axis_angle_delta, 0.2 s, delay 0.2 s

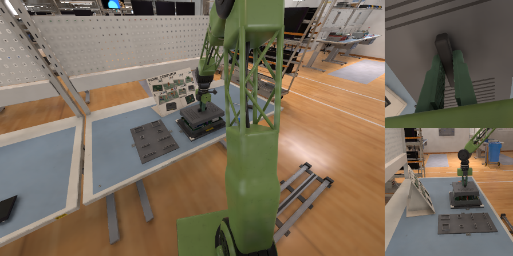R 744 -6 119, 0 0 -100, -93 -36 0, 13. Base. Camera 23 181 618, 74 -12 -66, -16 -99 0

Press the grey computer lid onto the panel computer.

position: 0.1 -0.2 -1.6; rotation: 0.70 -0.12 0.71 0.7; gripper: 0.0
